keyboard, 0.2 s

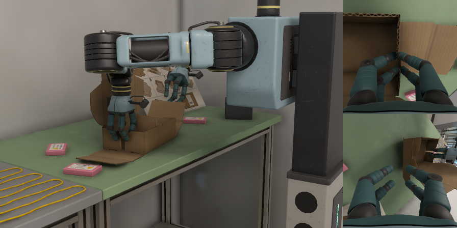R 4 303 1768, -29 71 -65, -30 -71 -64, 24, tips 19 -21 131, 19 19 130, -19 19 130, -19 -20 130. L -154 367 1422, -1 100 0, -42 -1 -91, 0, tips 18 2 128, 19 -11 127, -19 -6 131, -19 6 130. Base. Camera 417, 0 20 98, 100 0 0

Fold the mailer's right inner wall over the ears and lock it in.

R> a6 f27 s14 j1 z4
